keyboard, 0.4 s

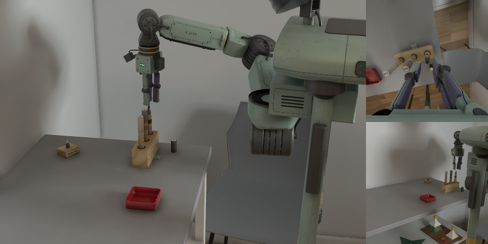R -106 597 1642, -1 100 0, 41 0 91, 28. Base. Camera 781, 0 38 92, 100 0 0

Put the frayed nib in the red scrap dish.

> a1 f27 x4
